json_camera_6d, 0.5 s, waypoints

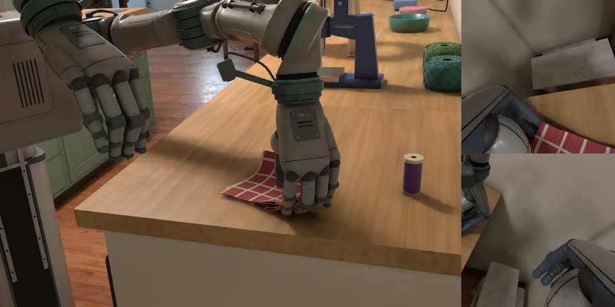R -128 -17 596, 7 93 37, 76 19 -62, 46, tips 15 17 122, 21 78 123, 4 78 123, -13 78 120, -27 80 107. L 77 55 728, -5 67 74, -21 -73 65, 35, tips 15 -23 123, 21 -74 124, 4 -72 125, -14 -76 122, -31 -80 107. Camera 354, -6 -93 -37
{"right": {"position": [-0.128, -0.017, 0.596], "rotation": [0.646, -0.323, 0.692, 0.761, 0.194, -0.619], "gripper": 0.046, "thumb": [0.015, 0.017, 0.122], "index": [0.021, 0.078, 0.123], "middle": [0.004, 0.078, 0.123], "ring": [-0.013, 0.078, 0.120], "little": [-0.027, 0.080, 0.107]}, "left": {"position": [0.077, 0.055, 0.728], "rotation": [-0.977, 0.123, -0.173, -0.206, -0.734, 0.647], "gripper": 0.035, "thumb": [0.015, -0.023, 0.123], "index": [0.021, -0.074, 0.124], "middle": [0.004, -0.072, 0.125], "ring": [-0.014, -0.076, 0.122], "little": [-0.031, -0.080, 0.107]}}

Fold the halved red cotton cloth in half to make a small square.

{"right": {"position": [-0.127, -0.016, 0.595], "rotation": [0.646, -0.323, 0.692, 0.761, 0.195, -0.619], "gripper": 0.046, "thumb": [0.015, 0.017, 0.122], "index": [0.021, 0.079, 0.123], "middle": [0.004, 0.078, 0.123], "ring": [-0.013, 0.079, 0.120], "little": [-0.027, 0.080, 0.107]}, "left": {"position": [0.078, 0.051, 0.717], "rotation": [-0.978, 0.121, -0.172, -0.205, -0.733, 0.648], "gripper": 0.088, "thumb": [0.015, -0.002, 0.122], "index": [0.021, -0.103, 0.119], "middle": [0.005, -0.104, 0.119], "ring": [-0.012, -0.095, 0.119], "little": [-0.028, -0.092, 0.103]}}
